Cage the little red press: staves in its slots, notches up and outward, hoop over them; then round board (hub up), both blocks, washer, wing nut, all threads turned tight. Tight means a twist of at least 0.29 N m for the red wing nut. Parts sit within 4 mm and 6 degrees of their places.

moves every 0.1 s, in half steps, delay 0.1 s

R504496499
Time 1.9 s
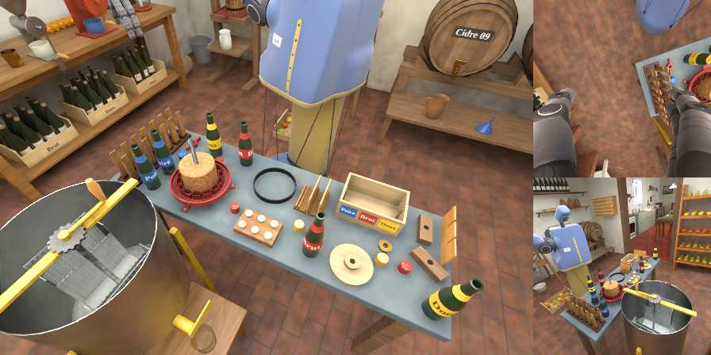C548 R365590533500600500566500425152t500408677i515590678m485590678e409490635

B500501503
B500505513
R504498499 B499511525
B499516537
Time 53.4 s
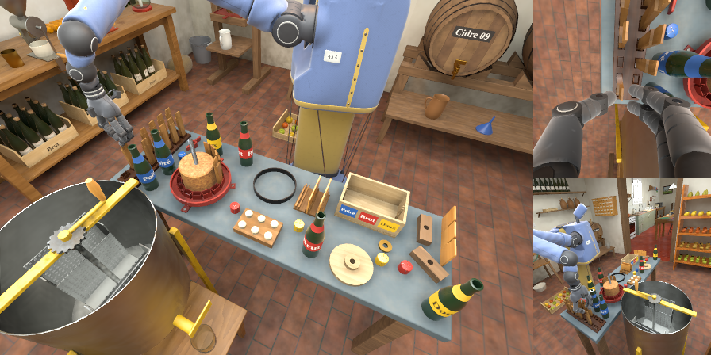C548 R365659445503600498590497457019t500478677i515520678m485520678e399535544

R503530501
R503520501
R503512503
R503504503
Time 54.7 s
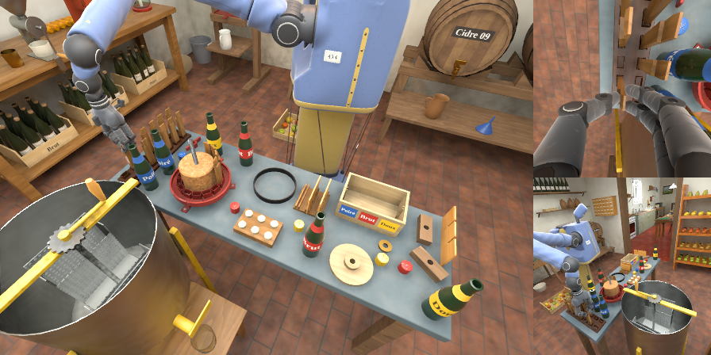C548 R365667445503600498590497457006t500486677i515514678m485514678e398539543

Rt500504497i500497498m500497498
Rt500507496i500494497m500495497
Rt500508496m500494497
R503490501m500494498
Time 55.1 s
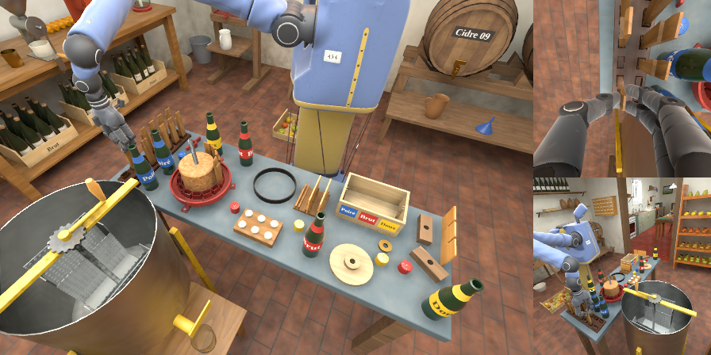C548 R365667445503600499590497457004t500487676i515513678m485513678e398539543

R503468501500498500500
R504442501500492500500
R510414499500480500500
R518396496500466500500
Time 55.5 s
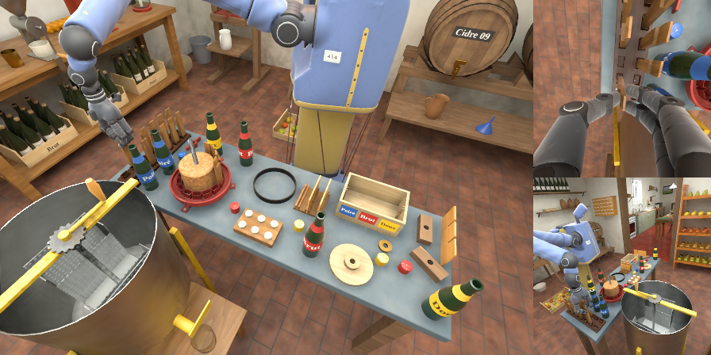C548 R365656444503600499593496465004t500487676i515513678m485513678e400533544

R532382490501452502500
R547378483503440501500e550406473
R564380475502432499500e555404470
R575390472502430499500
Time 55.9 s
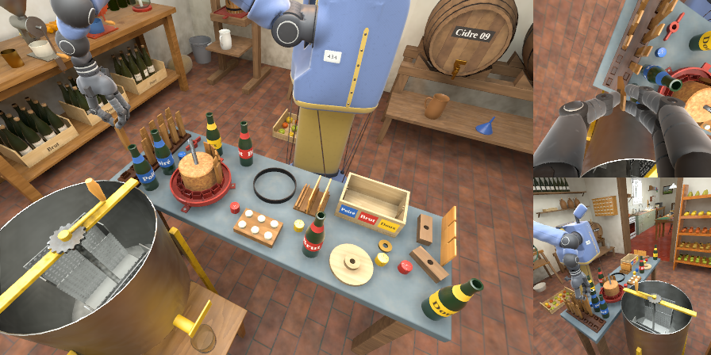C548 R373633441502600500600498500004t500487676i515513678m485513678e408518542

R588398465500424500500
R597410461500420500500
R604422458500418500500
R610432456499418498500e543454469
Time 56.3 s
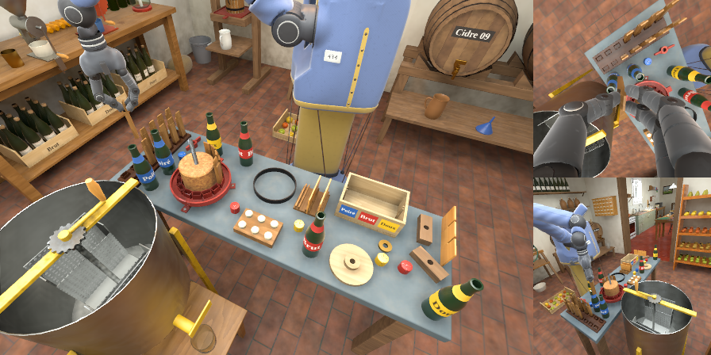C548 R395611432501600502578499562003t500487676i515513678m485513678e425494536

R614442455499416498500e527474472
R617452452499414498500e509494470
R621464451499414498500e511492463
R624476449499416498500e505500456
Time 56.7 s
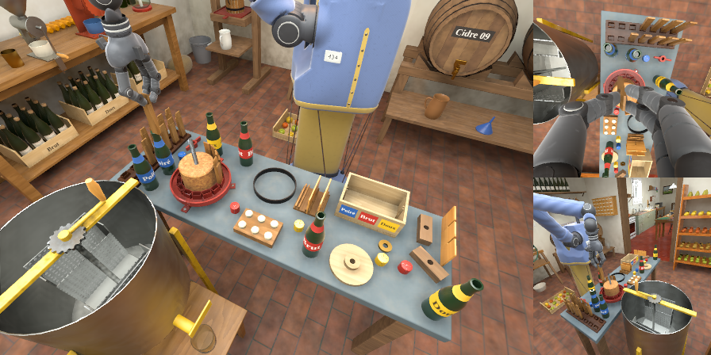C548 R417601423500600502533499594003t500487676i515513678m485513678e430490532

R628490448499418498500e503502451
R624508449499420498500e492516444
R621532451499424496500e481530435
R607558455499428496500e474544431
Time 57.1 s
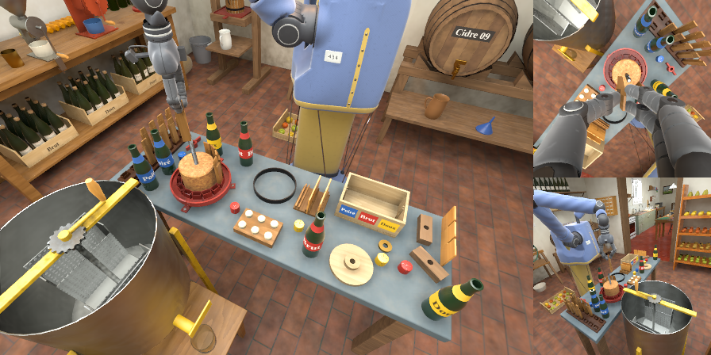C548 R444601412498600502472498596003t500487676i515513678m485513678e433488521

R583586465499432496500e474546433
R556608478497440497500e475544441
R530618490497450497500e471548450
R511618501497464497500
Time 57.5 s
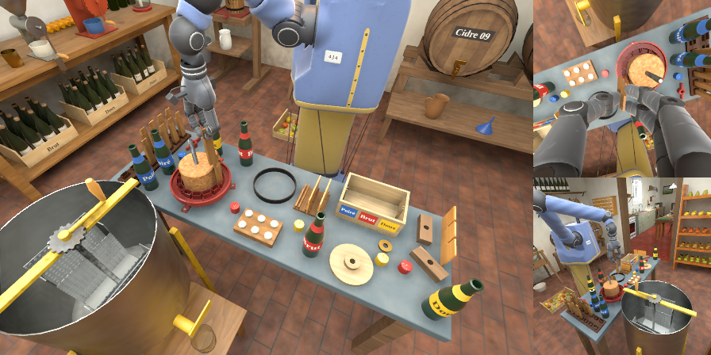C548 R460621405499600501430498571003t500487676i515513678m485513678e430495506

R501606502497480497500
R501590502
R503570501
R503550501
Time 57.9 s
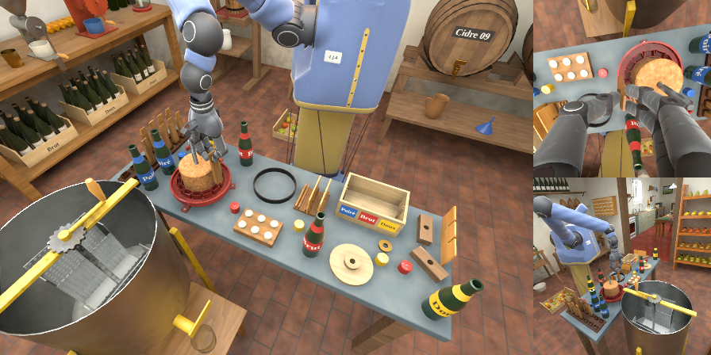C548 R461645405500600501421500561003t500487676i515513678m485513678e425506495

R501526504
R501506504
hold
hold
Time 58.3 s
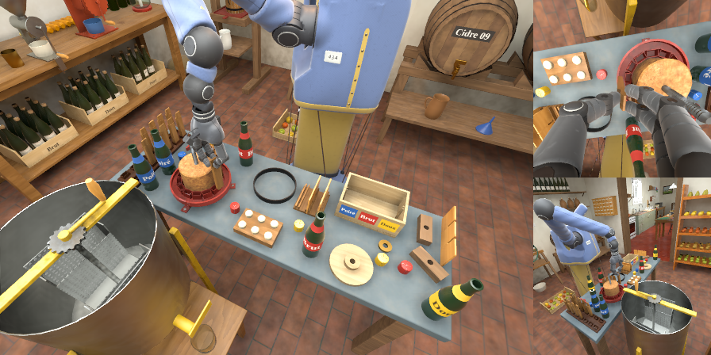C548 R460649405500600500421500562003t500487676i515513678m485513678e424508494

R485502507
R471506514503500501500
R473504515
R485504513500500500500
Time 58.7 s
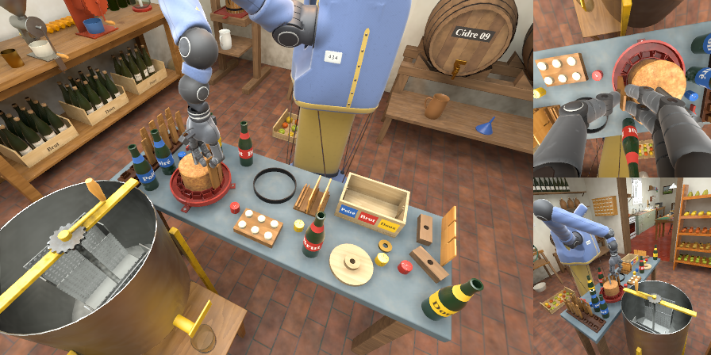C548 R456650407500600501421499562003t500487676i515513678m485513678e423508496

R494504508
R499504504
R503506501e492514494
R503508501
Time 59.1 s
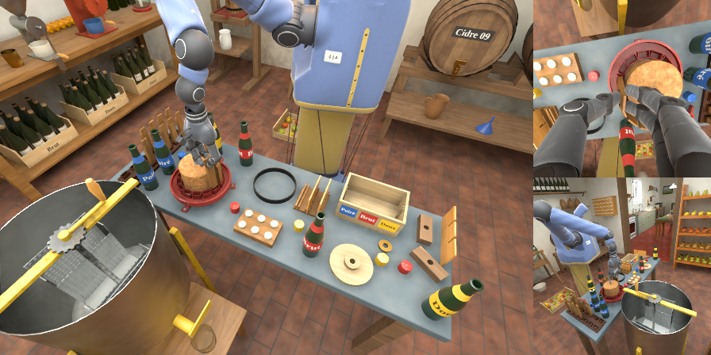C548 R454652408500600501421500562003t500487676i515513678m485513678e421509497

R503510501
R503510503
R504514501
R504516501501500502500
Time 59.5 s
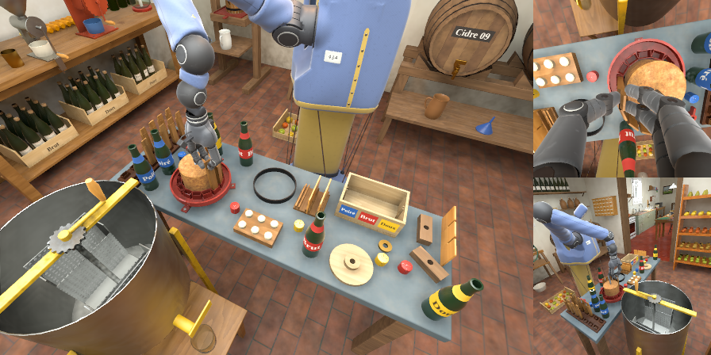C548 R454655408500600501421499562003t500487676i515513678m485513678e420511496

R504514501
R504510501501500502500
R503504501
R503498501
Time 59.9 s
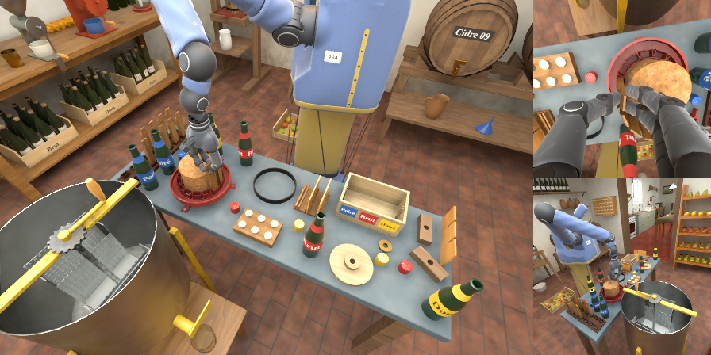C548 R455658408499600502421498562003t500487676i515513678m485513678e421512493

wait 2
Rt500503499i500497499m500497499
Rt500499500i500499500m500499500
Rt500498500i500502500m500502500
Rt500498500i500503500m500503500
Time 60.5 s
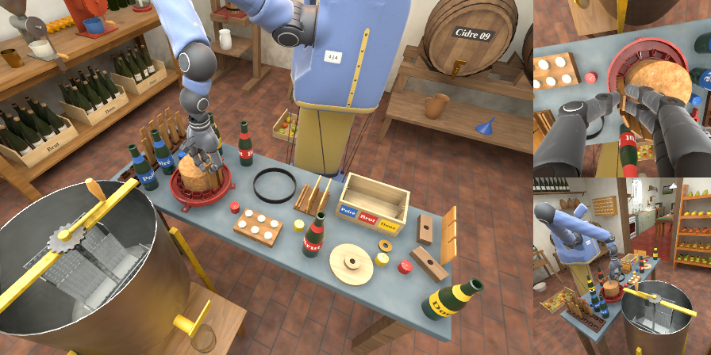C548 R455658408499600501421498562006t500485677i515514678m485514678e421512493

Rt500497500i500504500m500504500
Rt500494500i500505500m500506500
Rm500504500
hold
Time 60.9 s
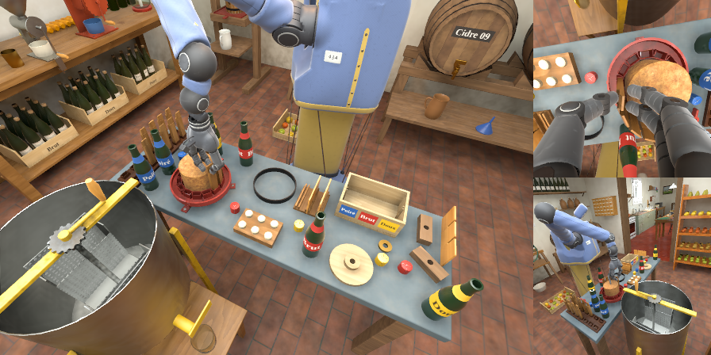C548 R455658408499600501421498562015t500481677i515518678m485518678e421512493

hold
hold
R503484501
R503462501
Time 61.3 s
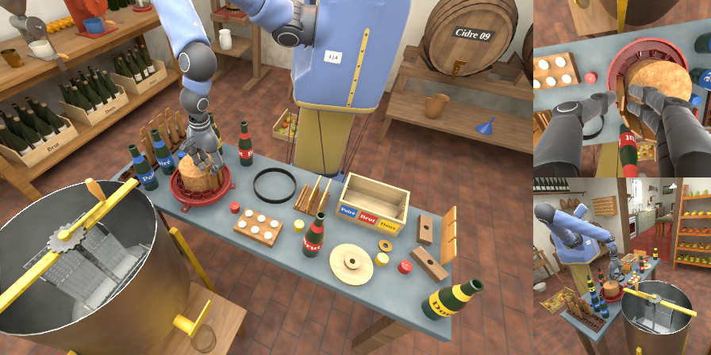C548 R455658408499600502421498562018t500479677i515520678m485520678e421512493

R503438501
R503416501
R497400505500512500500e509468541
R488388514500532500500e505472553
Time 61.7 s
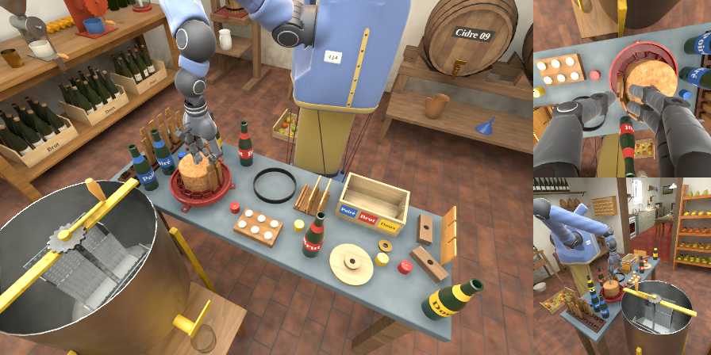C548 R454640408499600501423499564018t500479677i515520678m485520678e423505501

R464400533503552501500e492484568
R434428555503568501500e472508583
R415460567502580499500
R411484571500584500500
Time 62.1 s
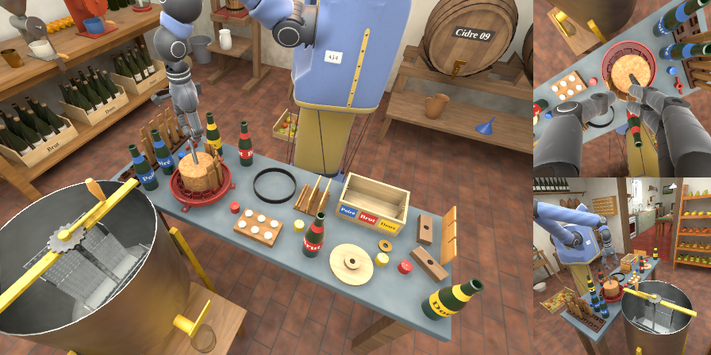C548 R442624418500600501462499592018t500479677i515520678m485520678e418505520

R415500569503584501500e473524574
R421508567503584503500e497496562
R426510564503584503500e501494556
R426514564503582501500e487516559
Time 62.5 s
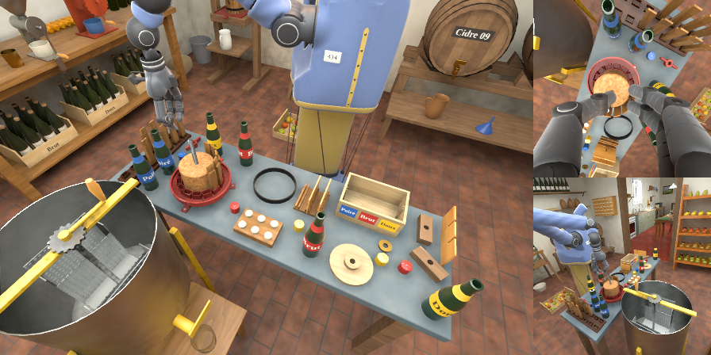C548 R425625430501600502516498599018t500479677i515520678m485520678e414508533

R423520562503582501500e492512553
R423524562503584501500e489518552
R427524561501584502500e480538555
R429528561501582502500e490524547
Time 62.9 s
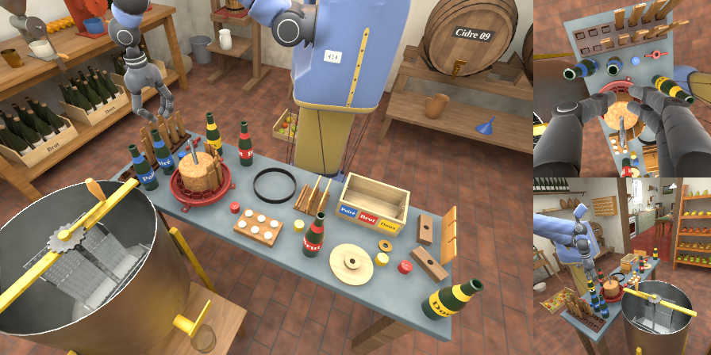C548 R406631445503600501577497564018t500479677i515520678m485520678e411513551

R427532561503582501500e495516542
R425536562503582501500e483536545
R425544562501580502500e476554550
R425552562501576502500
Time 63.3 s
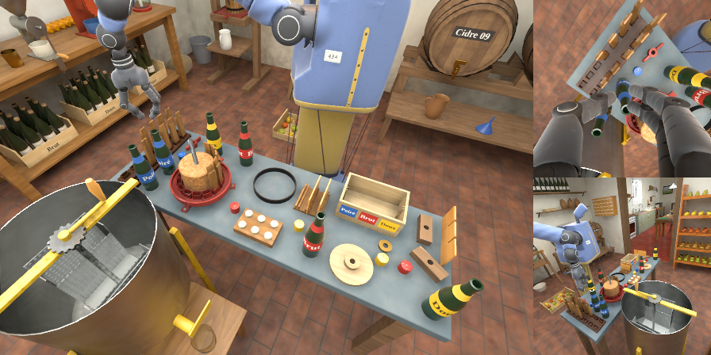C548 R389640458504600500600496507018t500479677i515520678m485520678e408520562

R436554554501566502500
R451554543501554502500
R469552527501540502500
R487548513501528502500
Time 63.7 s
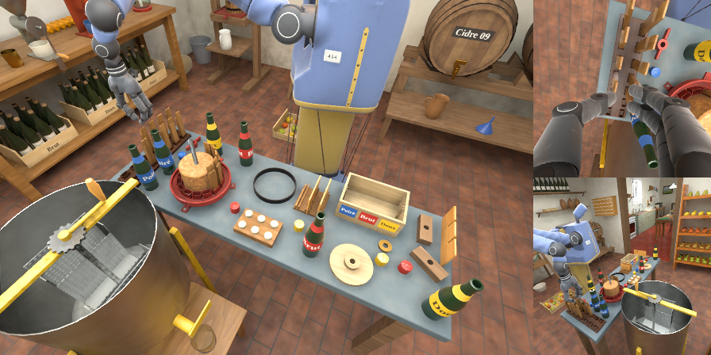C548 R378651467504600498595496468018t500479677i515520678m485520678e406528568

R497534505501518502500
R501512504
R503498503
hold
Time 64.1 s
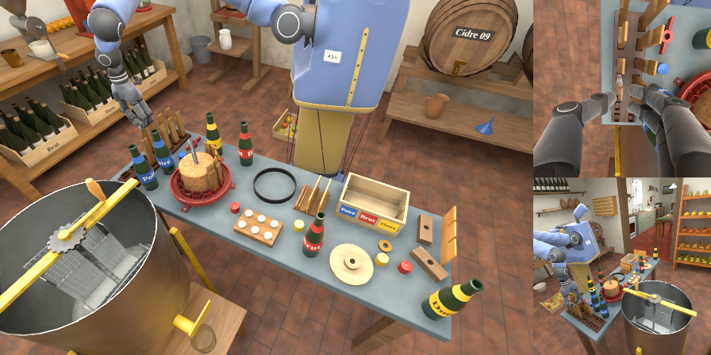C548 R376657468503600498590496458018t500479677i515520678m485520678e403533569

hold
R500512500
R497528499
R498532501
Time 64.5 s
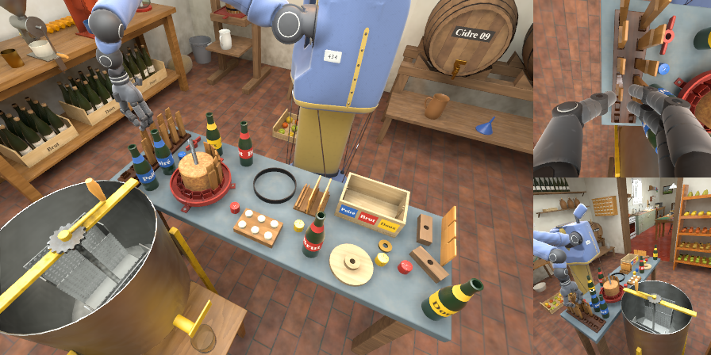C548 R376659468503600498591497458018t500479677i515520678m485520678e403533569

R501528502
R503520501
R504512501
R504504501
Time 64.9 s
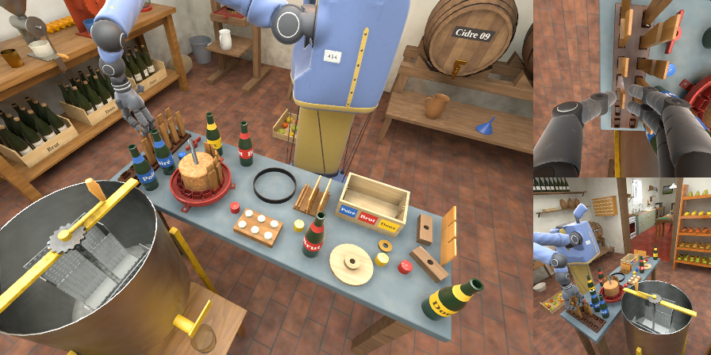C548 R376666468503600498591497458018t500479677i515520678m485520678e401538568

R503500501
hold
hold
Rt500504500i500496500m500496500
Rt500505500i500495500
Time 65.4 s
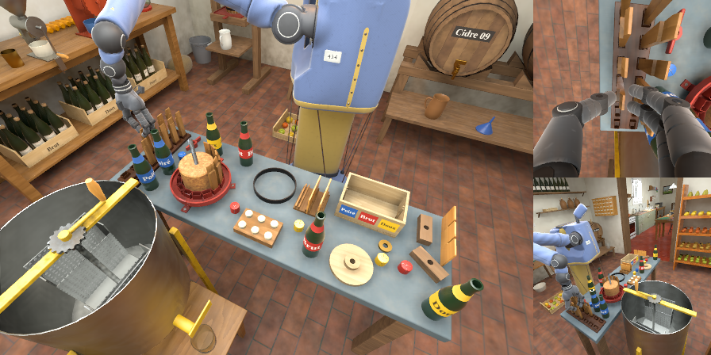C548 R376666468503600498591497458018t500479677i515520678m485520678e401538568

R503496503t500505500i500495500m500495500
Rt500505500i500495500m500495500
Rt500505500i500495500m500495500
Rt500505500i500495500m500495500
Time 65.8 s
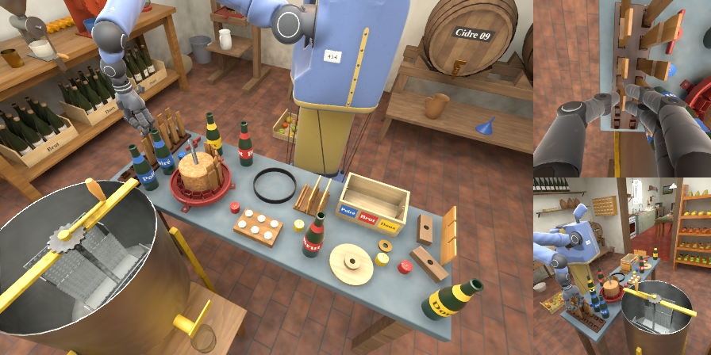C548 R376666468503600498591497458007t500485677i515514678m485514678e401538568

Rt500501500i500499500m500499500
Rt500504498i500497499m500498499
Rt500507496i500495497m500496497
Rt500508496i500494497m500494497
hold
Rt500508497i500493498m500494498
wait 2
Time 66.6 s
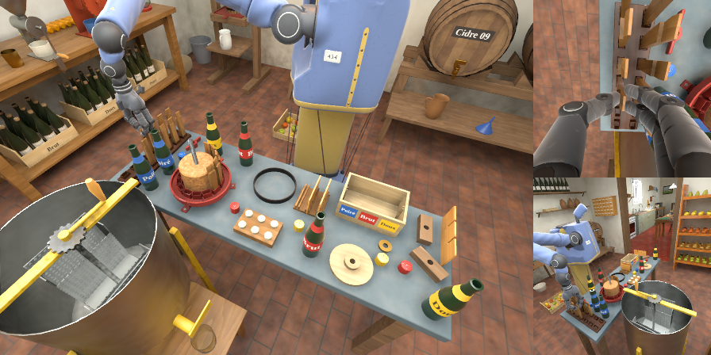C548 R376666468503600498591497458003t500487676i515512678m485513678e401538568

hold
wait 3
R503492501
R503470501
R503444501
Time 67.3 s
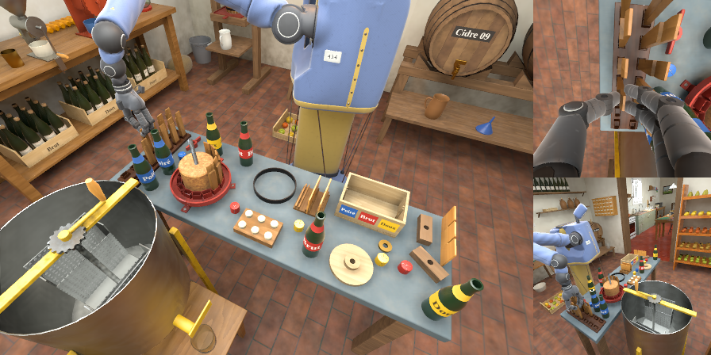C548 R376666468503600498591497458003t500487676i515512678m485513678e401538568

R503418503501490502500
R504398501503478501500
R508384498502466499500
R511376490500456500500e538426488
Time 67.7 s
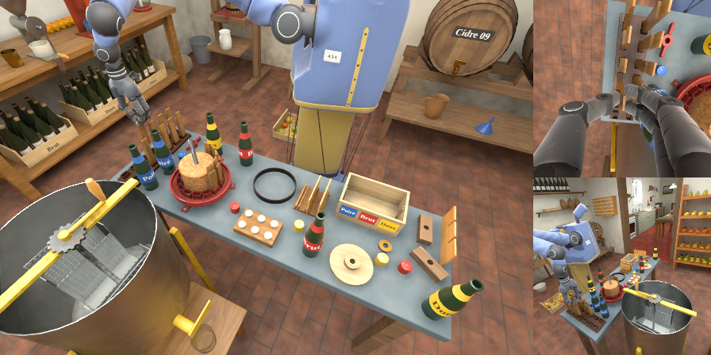C548 R376650468502600499594498465003t500487676i515512678m485513678e405529569

R527380479500452500500
R545384463502446499500
R559398447502442499500
R570410436500440500500
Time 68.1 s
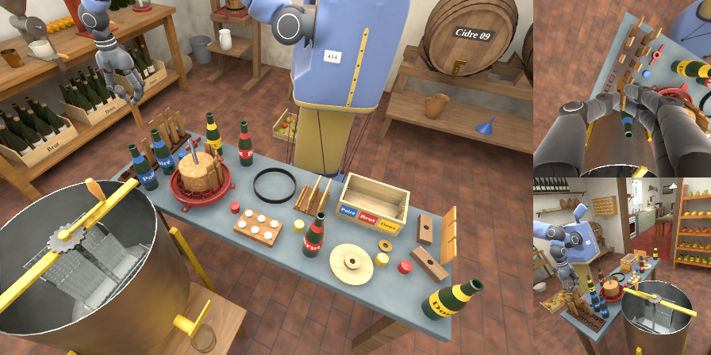C548 R382624463502600500600498501003t500487676i515512678m485513678e415511565

R578422429500438500500
R584432427500434500500
R587444424499434498500e538446435
R590452421497434499500e539450433
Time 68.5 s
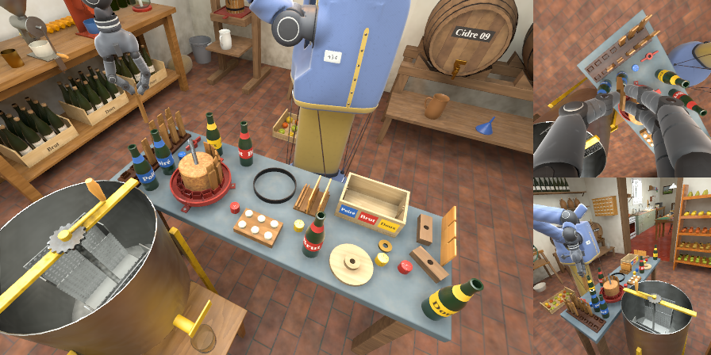C548 R398607448501600502588499548003t500487676i515512678m485513678e424496553

R593462416497432499500e526470431
R594472415497432499500e505494431
R594482413497432499500e498504427
R594492413497434499500e496510422
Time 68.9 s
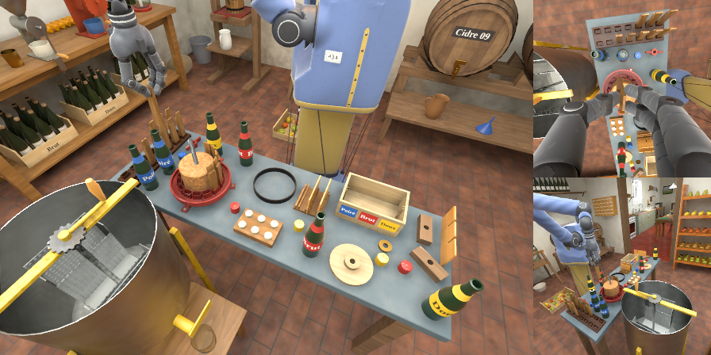C548 R418599429500600502553498585003t500487676i515512678m485513678e432488537

R593506416497438499500e495516418
R593520416497438499500e491524413
R588544421497442497500e495522411
R576566429497444497500e496526415
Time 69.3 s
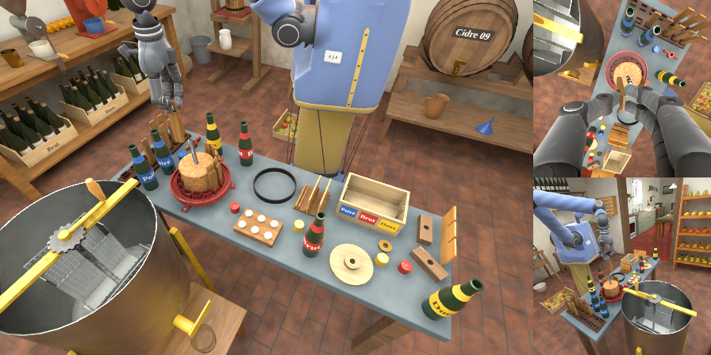C548 R439600410499600502506498600003t500487676i515512678m485513678e433489518

R554588451497450497500e468556428
R533606471497456497500e452572442
R513614489497464499500e438586457
R504612499496474499500e442582468
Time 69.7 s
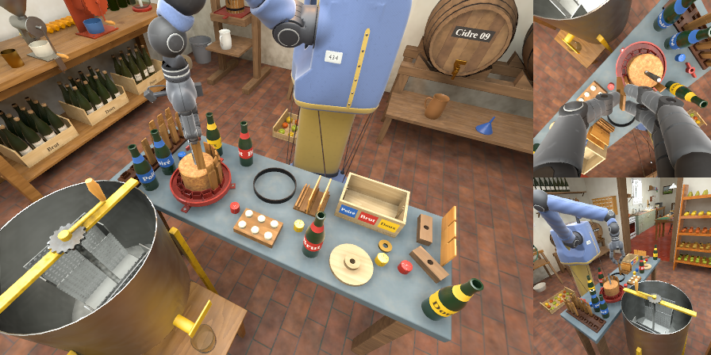C548 R452623398499600502464498593003t500487676i515512678m485513678e427502498

R499598503497486499500e461562477
R503582503e474548477
R503564503e479538481
R503548501
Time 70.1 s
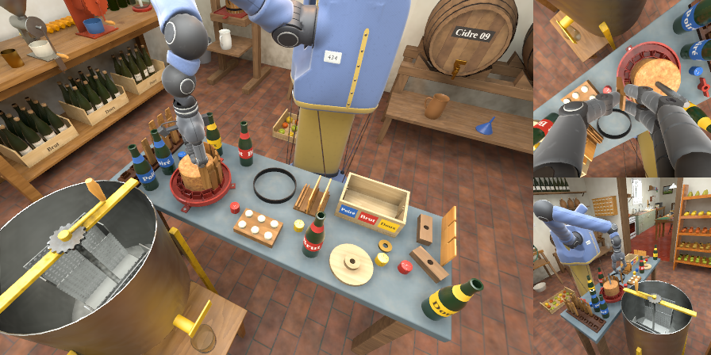C548 R452642398500600501455499590003t500487676i515512678m485513678e422510494

R501526502
hold
hold
hold
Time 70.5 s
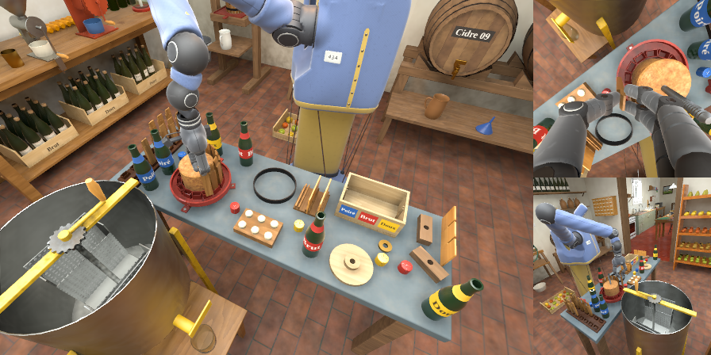C548 R452649398500600501456499590003t500487676i515512678m485513678e421513491

R490502516
R480506530501500502500
R482506529
R492504520501500502500
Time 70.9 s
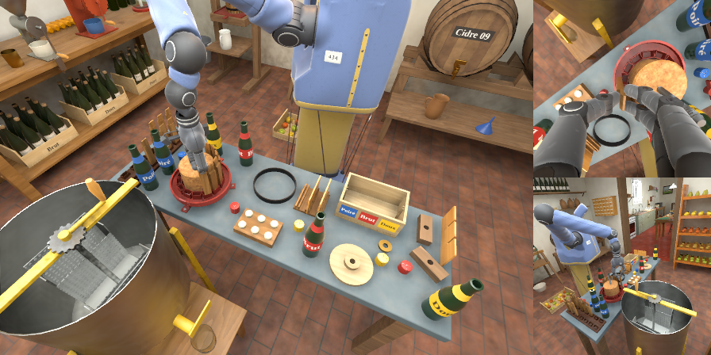C548 R449650402499600501456499590003t500487676i515512678m485513678e419514495

R499502511
R502504506
R501506502
R501508502i500493496
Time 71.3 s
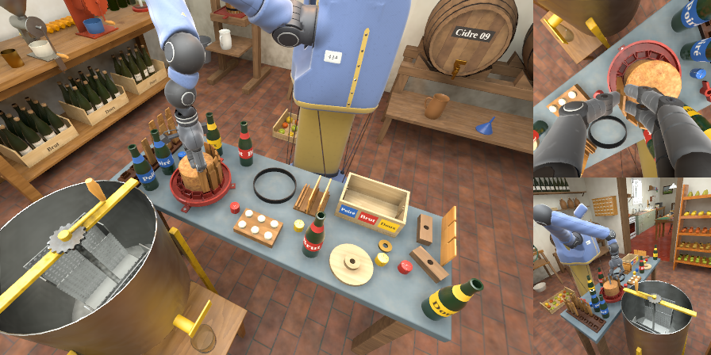C548 R448652403499600501456498590003t500487676i515512678m485513678e418515496

R503510501
R504512501
R504514501
R504516501501500502500
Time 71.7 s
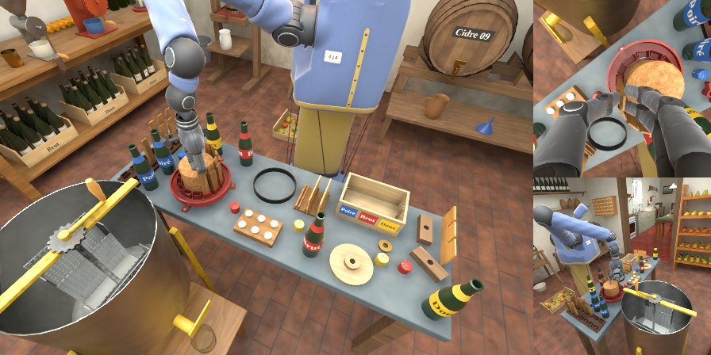C548 R448654403499600501456498590003t500487676i515512678m485513678e418516494

R502514499
R502510499
R503504501
hold
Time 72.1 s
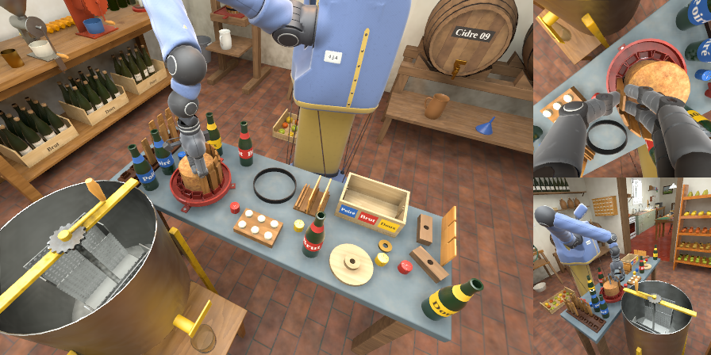C548 R448658403498600502456498590003t500487676i515512678m485513678e418517492

hold
Rt500506498i500495498m500496499
Rt500502499i500498499m500499499
Rt500499500i500501500m500501500
Rt500498500i500502500m500502500
Rt500497500i500503500m500503500
Rt500496500i500504500m500504500
Rt500494500i500505500m500505500
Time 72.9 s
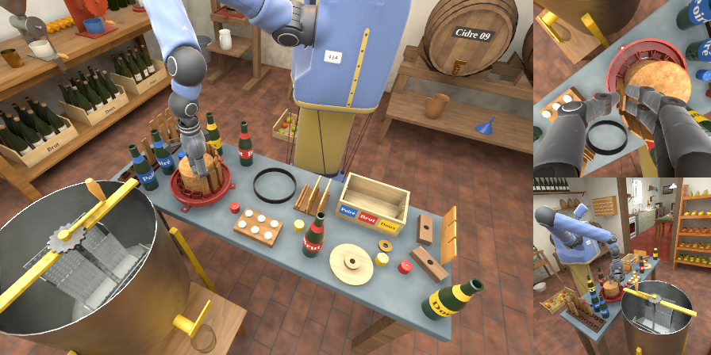C548 R448658403498600502456498590008t500484677i515515678m485515678e418517492

hold
hold
hold
R503492501
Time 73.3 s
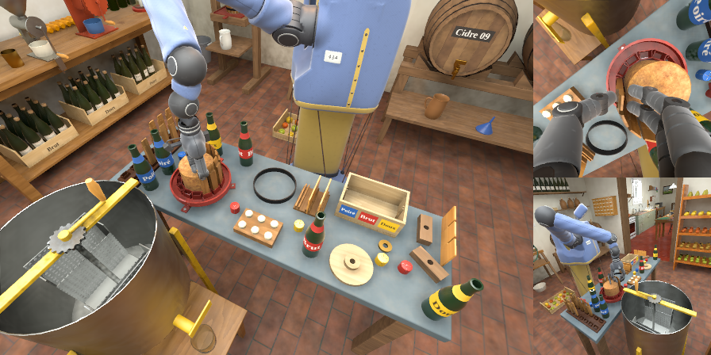C548 R448658403498600502456498590018t500479677i515519678m485519678e418517492

R503474501
R503450501
R503424501e507476523
R501406504502502499500e511470528
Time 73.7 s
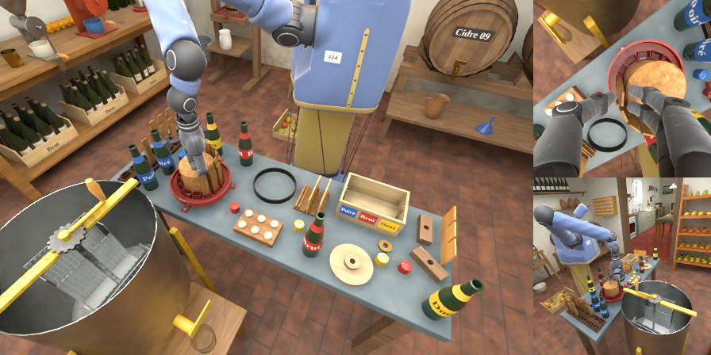C548 R448653403498600501456498590018t500479677i515519678m485520678e419515494

R494392513503518501500e508466539
R481390525501536502500e503470554
R455418555500554500500
R432452583502566499500
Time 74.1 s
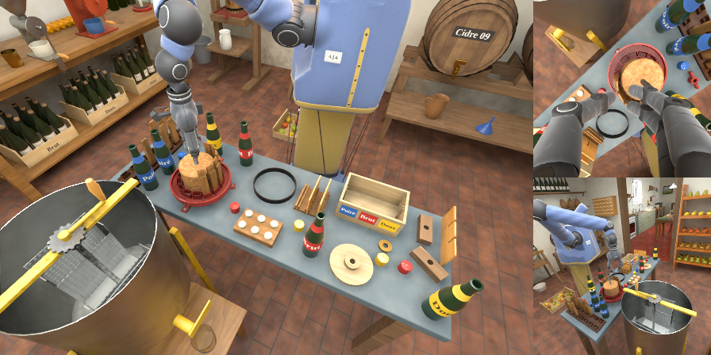C548 R446631405498600502469498595019t500479677i515519678m485520678e420507505

R421484599502576499500
R419502600502580499500
R424514596503582501500e445578597
R428518590503582501500
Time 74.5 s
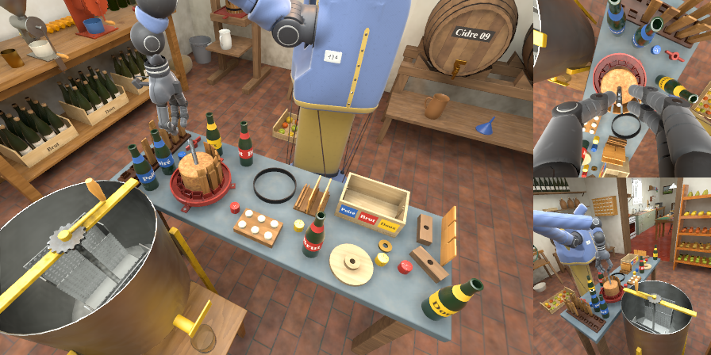C548 R429626425501600502522498597019t500479677i515519678m485520678e410516529

R440520576503572501500
R451518564503560501500e475558559
R458518558503554503500e487534552
R457520556503554503500e502506552
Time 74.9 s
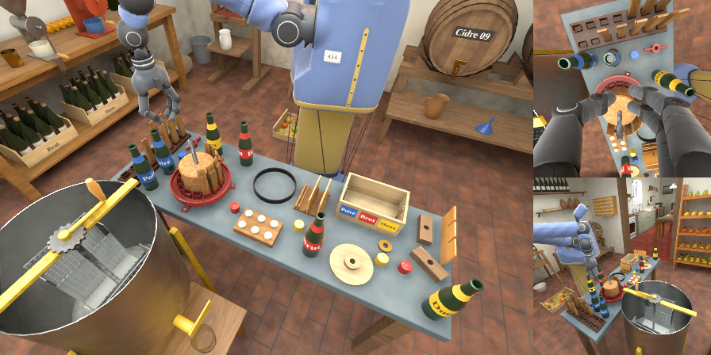C548 R415630441503600501569497572019t500479677i515519678m485520678e401533547

R456522558503554501500e515482554
R456522558500554500500e524466555
R447528570500562500500e535448556
R436536582501572502500e548428550
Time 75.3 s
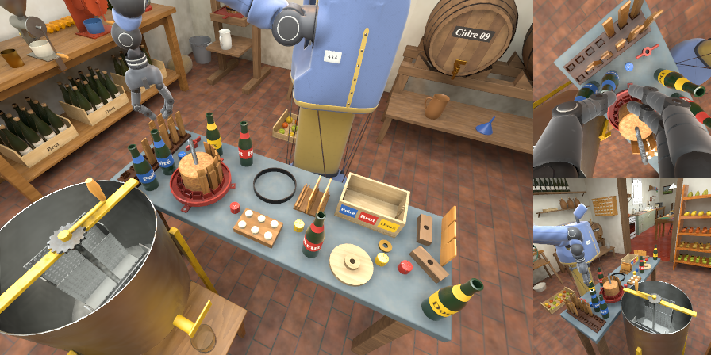C548 R405636453503600501592497538019t500479677i515519678m485520678e403530560

R431542585501574502500e536454554
R436544582498568501500e514502556
R443548571498556501500
R456546558501544502500
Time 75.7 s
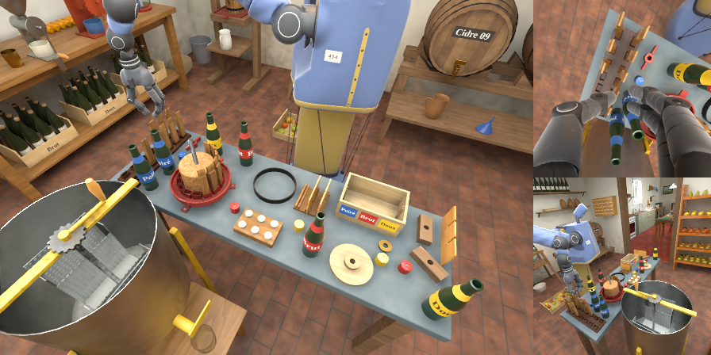C548 R390645471504600500599496485019t500479677i515519678m485520678e410521573

R472542538501532502500
R489538518501522502500
R498526507501512502500
hold
